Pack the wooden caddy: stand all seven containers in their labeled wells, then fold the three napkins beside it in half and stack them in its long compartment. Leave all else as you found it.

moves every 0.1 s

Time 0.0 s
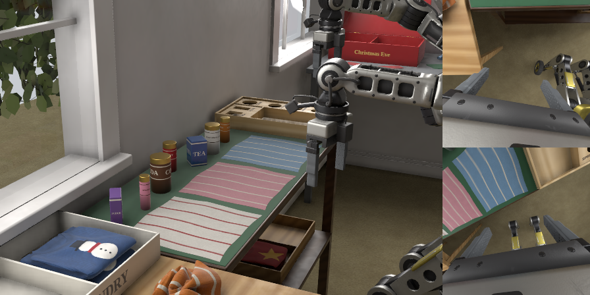C520 R585604702500600500562500578110e652561725 L561624548500600500562500578110e629575525

hold
B500500503
B500500512
B500500524
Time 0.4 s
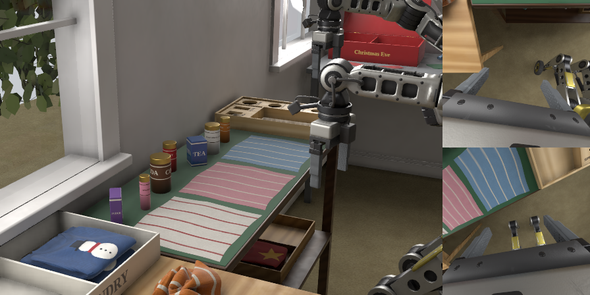C520 R583604699500600500560500580110e651561724 L563624546500600500560500580110e631575524

L500500499 B500500535
R500500499 L501500499 B500500545
L501500499 B500500555
R499500499 B500500563
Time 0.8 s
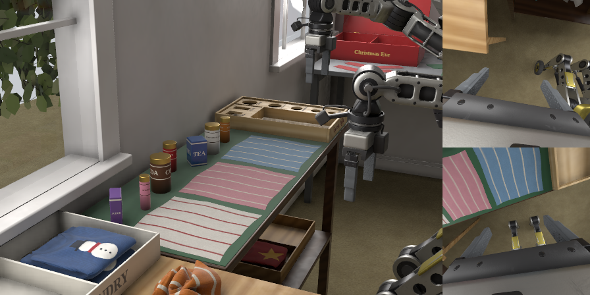C520 R574604684500600500548500588110e639561720 L577624529500600500548500588110e646575519

B500500569
B500500573
B500500576
L501500500 B500500577
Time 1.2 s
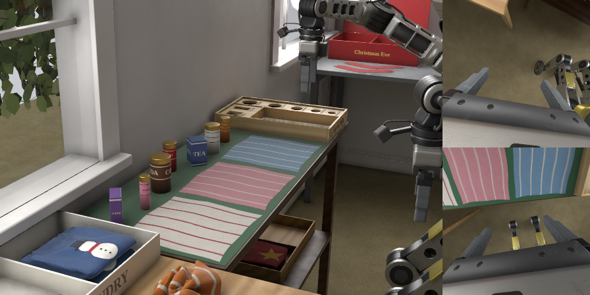C520 R565604660500600500527500596110e620561709 L603624509500600500527500596110e671575514

B500500576
L500500500 B500500573
B500500569
B500500563
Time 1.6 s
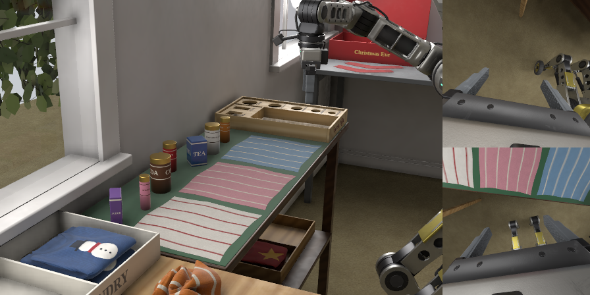C520 R562604634500600500505500600110e605561694 L632624496500600500505500600110e698575516

B500500555
B500500545
L499500500 B500500534
R500500501 B500500523
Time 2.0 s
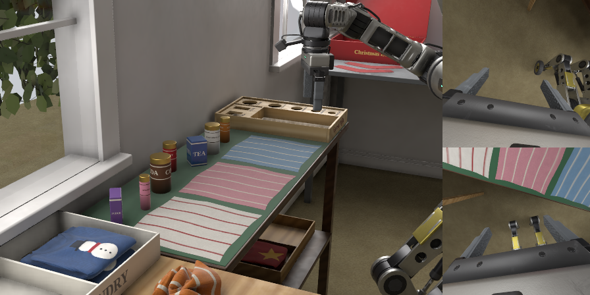C520 R563604619500600500492500600110e596561681 L650624491500600500492500600110e716575520

B500500512
R500500501 L499500501 B504500503
R500500501 B515500500
L498500500 B529500500
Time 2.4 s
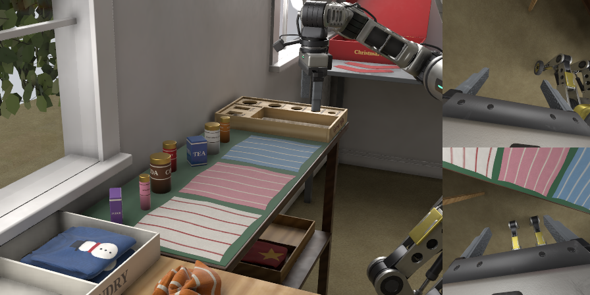C520 R559604618500600500491500600110e593561681 L647624490500600500491500600110e714575520

B542500500
B552500500
B558500500
B560500500
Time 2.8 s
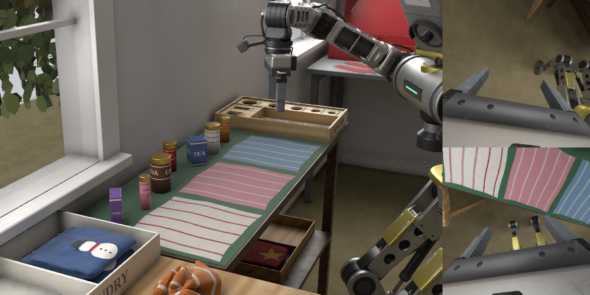C520 R536604616500600500491500600110e572561679 L623624488500600500491500600110e692575518

B557500500
B550500500
B541500500
B529500500
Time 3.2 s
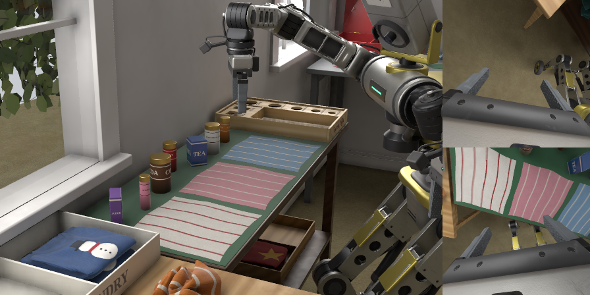C520 R515604614500600500491500600110e549561677 L602624486500600500491500600110e670575516

B514500500
B503500498
B499500491
B499500482
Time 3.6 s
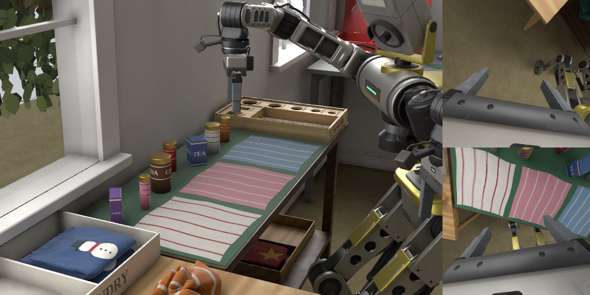C520 R513604616500600500493500600110e546561678 L598624487500600500493500600110e665575516

B500500473
R500500501 L499500501 B500500464
R500500501 B500500455
B501500448
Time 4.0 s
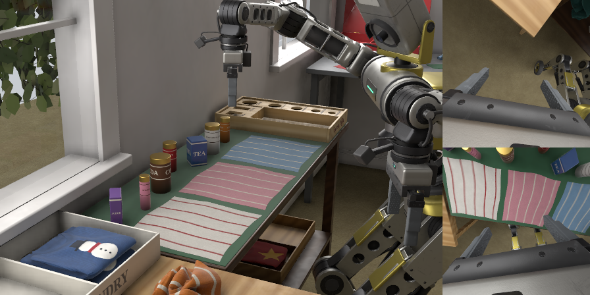C520 R512604630500600500505500600110e552561687 L582624492500600500505500600110e653575512

B501500442
L499500500 B500500436
R500500501 B500500430
B500500425
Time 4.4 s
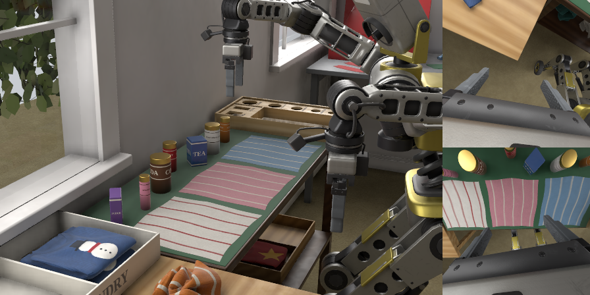C520 R515604654500600500525500597110e565561700 L555624504500600500525500597110e630575510

B500500422
B500500421
L500500500 B500500420
B500500419
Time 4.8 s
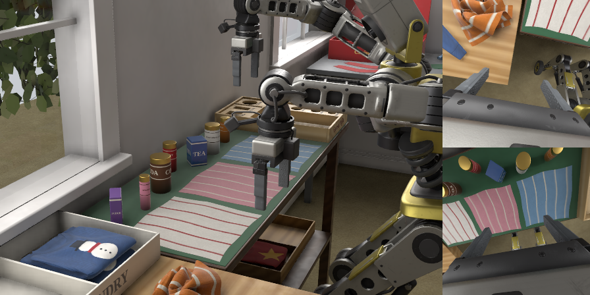C520 R525604680500600500548500588110e584561714 L527624525500600500548500588110e602575513

B500500420
B500500422
B500500425
B500500429
